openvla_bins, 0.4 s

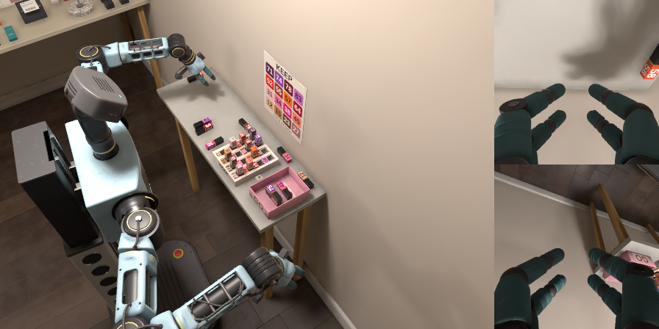R 101 278 1106, 32 25 92, -80 -45 40, 27, tips 19 -22 131, 19 21 131, -19 21 131, -19 -21 131. L -164 -357 1728, 43 37 83, -53 -64 56, 26, tips 19 21 131, 19 -21 131, -19 -21 131, -19 21 131. Base. Camera 1228, -4 -62 -78

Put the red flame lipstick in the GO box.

128 128 128 128 128 128 61 128 128 128 128 128 128 128 128 128 128 128 128 95 77 185 128 126 128 59 128 128 128 128 128 128 128 128 128 128 128 128 128 128 128
